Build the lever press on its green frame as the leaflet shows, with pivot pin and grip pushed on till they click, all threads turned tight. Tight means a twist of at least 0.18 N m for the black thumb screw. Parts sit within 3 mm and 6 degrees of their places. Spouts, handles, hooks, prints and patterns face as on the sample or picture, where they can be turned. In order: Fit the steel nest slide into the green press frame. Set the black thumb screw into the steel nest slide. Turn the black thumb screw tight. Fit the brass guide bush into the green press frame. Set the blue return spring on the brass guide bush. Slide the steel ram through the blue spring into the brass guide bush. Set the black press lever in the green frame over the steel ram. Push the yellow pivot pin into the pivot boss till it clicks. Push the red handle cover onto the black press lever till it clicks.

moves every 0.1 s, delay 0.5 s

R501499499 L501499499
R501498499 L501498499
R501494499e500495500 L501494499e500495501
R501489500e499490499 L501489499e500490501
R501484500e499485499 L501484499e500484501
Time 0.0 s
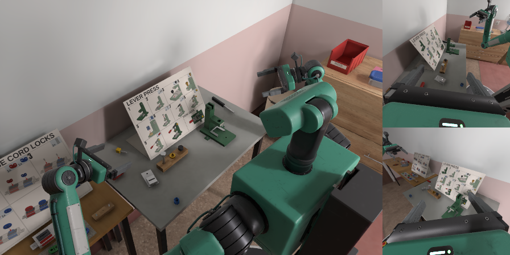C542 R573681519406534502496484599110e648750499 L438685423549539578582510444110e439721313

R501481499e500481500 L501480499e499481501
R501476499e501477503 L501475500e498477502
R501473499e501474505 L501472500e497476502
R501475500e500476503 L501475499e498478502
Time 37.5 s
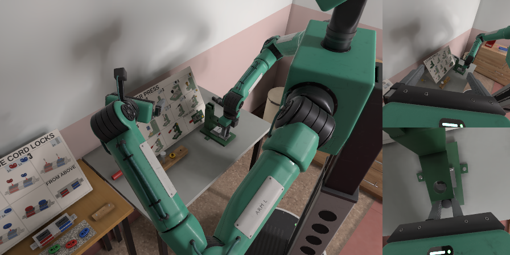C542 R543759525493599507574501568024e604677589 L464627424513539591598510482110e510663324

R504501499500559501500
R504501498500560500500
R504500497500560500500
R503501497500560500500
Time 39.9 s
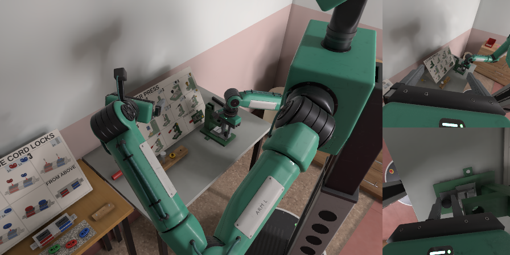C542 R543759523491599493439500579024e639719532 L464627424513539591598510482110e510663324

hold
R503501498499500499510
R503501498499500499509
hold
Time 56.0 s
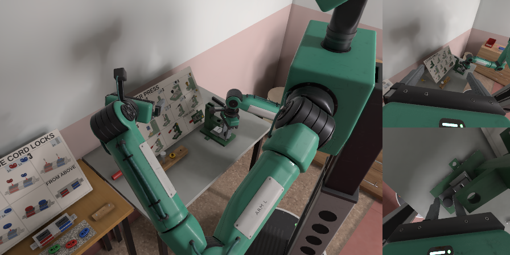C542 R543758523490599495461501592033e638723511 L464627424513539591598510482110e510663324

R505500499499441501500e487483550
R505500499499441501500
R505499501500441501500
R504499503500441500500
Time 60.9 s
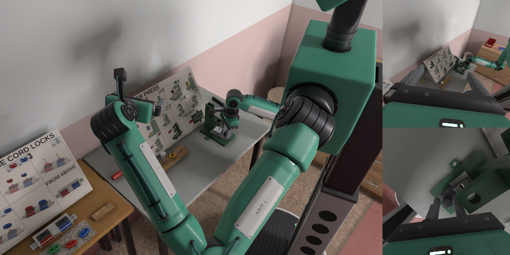C542 R543758523490599495461501592033e638722511 L464627424513539591598510482110e510663324

R505499499499441501500
R506499500499441500500
R505499501499442500500
R504500503499442500500
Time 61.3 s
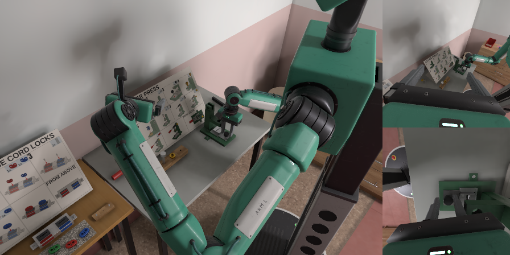C542 R544756522496599490407500537033e638719534 L464627424513539591598510482110e510663324

R502500504499441500500
R501501504499442501500
R500505505499447501500
R500509505500454500500
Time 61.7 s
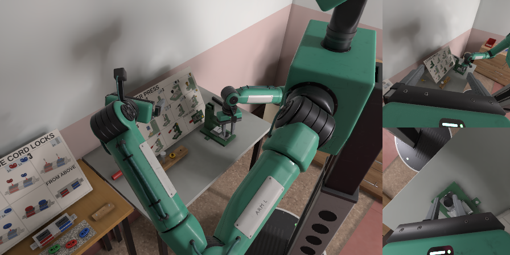C542 R546756521504599490407500463033e634713549 L464627424513539591598510482110e510663324

R500510503500469500500
R500508501500484500482
R501504501500494500500
hold
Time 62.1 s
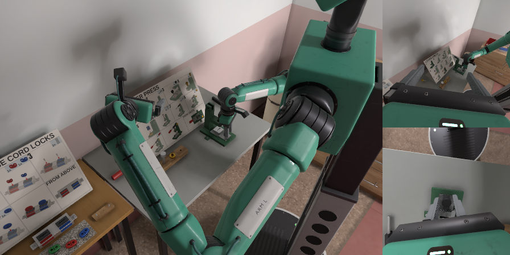C542 R546757523510599496473499404033e625704566 L464627424513539591598510482110e510663324

hold
R500500500500502501500
R500500500500507501500
R500500499500516501500
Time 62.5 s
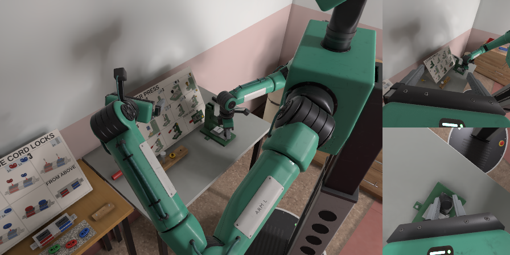C542 R546761524511599500504499400024e622702569 L464627424513539591598510482110e510663324

R500500498500530500500
R500500498500544500500
R499500498500552500500e515515479
R499500498500554500500
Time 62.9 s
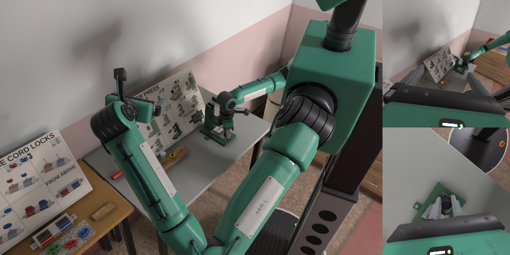C542 R546761524511599499500499400024e622702568 L464627424513539591598510482110e510663324

R499500498500554500500
R498500499500554500500
R498500499500554500500
R499500500500555500500
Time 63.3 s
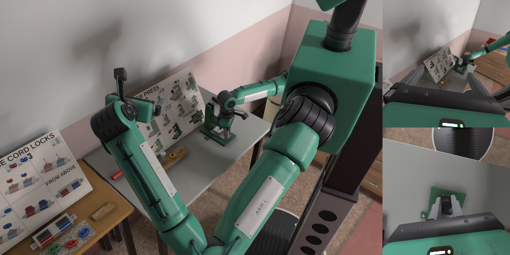C542 R546761523509599493447499415024e627707561 L464627424513539591598510482110e510663324

R499500501500554499500
R499500501500554499500e510513456
R500500501500554499500
R500500502500554499500
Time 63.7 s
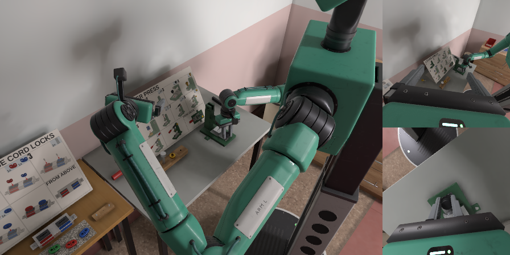C542 R545761522502599488402499478024e634714548 L464627424513539591598510482110e510663324

R501500502500553499500e501509447
R502500502499549499500
R503500501499537498500
R503500500499524498500e494501468
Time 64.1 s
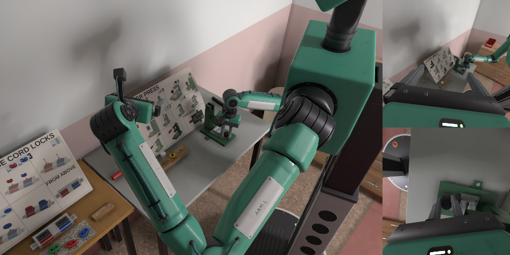C542 R543761522493599490415500553024e639720529 L464627424513539591598510482110e510663324

R504500499499512499500
hold
hold
hold
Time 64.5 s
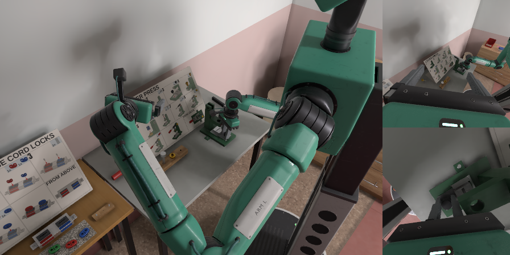C542 R542761523489599496468500595024e639723509 L464627424513539591598510482110e510663324

R504500499499499499510
R504500499499499499509
hold
hold
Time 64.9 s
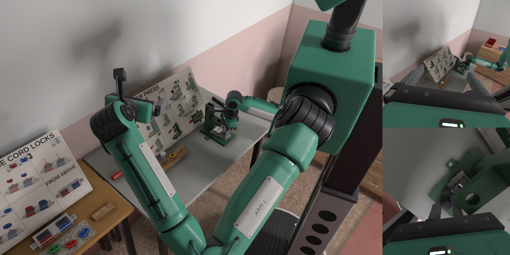C542 R542761524488599497479500598024e638722504 L464627424513539591598510482110e510663324

R499498500500497499500
R500495500500494500500
R501491499500483500500
R503489498499467501500
R503490498499453501500
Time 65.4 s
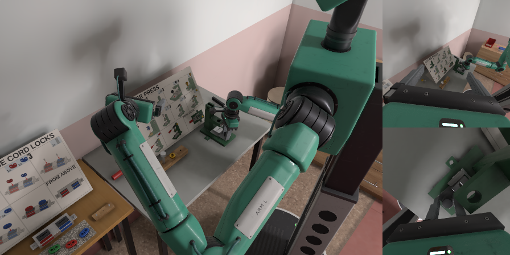C542 R543761523489599497479501598033e638722504 L465627424513539591598510482110e510663324

R504494498500446501500e499494557
R505497498500442500500e496490560
R505499499499441500500e492487558
R505499499499441500500e489485553
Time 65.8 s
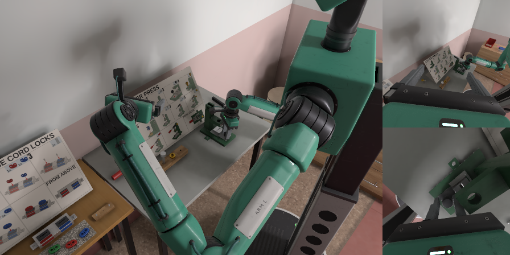C542 R543759523490599496468501595033e638722507 L464627424513539591598510482110e510663324

R506500499499441501500e487484549
R505500500499441501500
R504499502499441500500
R503499503500441500500
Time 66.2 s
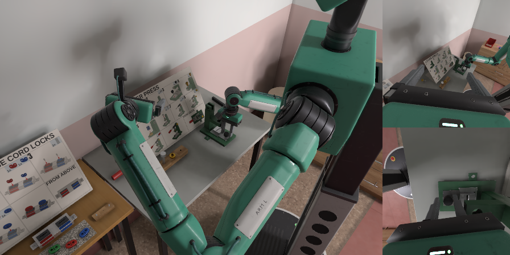C542 R544756522496599490407500538033e637718535 L464627424513539591598510482110e510663324

R502500504500441500500
R501503504499444500500
R500507505499449500500
R500510504499462500500
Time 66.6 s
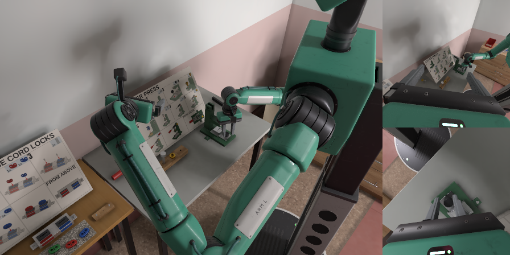C542 R546757521504599490411499454033e631711554 L464627424513539591598510482110e510663324

R500510503499477501500
R501507501500490501482
R501502501500496500500
hold
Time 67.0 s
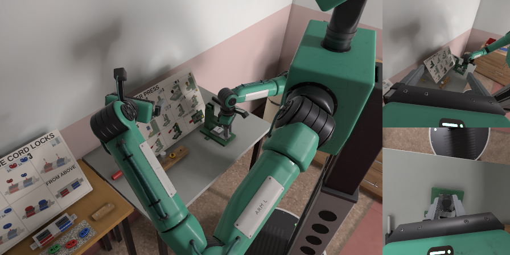C542 R546757522510599496465499406033e625706564 L464627424513539591598510482110e510663324

hold
R500499500500505500500
R500499500500511500500
R500499499500523500500
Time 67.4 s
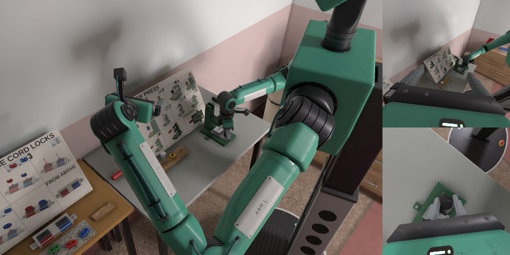C542 R546761524510599499504499400025e622702568 L464627424513539591598510482110e510663324

R500499498500538500500
R500499498500549500500
R499499498500553500500
R499499498500554500500
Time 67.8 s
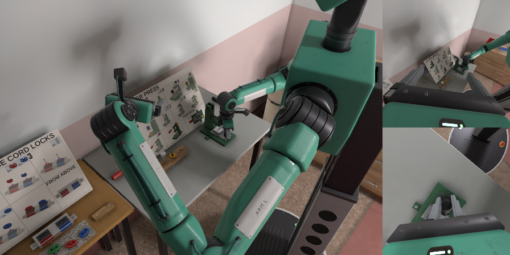C542 R546761524511599499500499400024e623703567 L464627424513539591598510482110e510663324

R498499499500554500500e515515470
R498499499500555499500
R498499500500554499500
R499500501500554499500
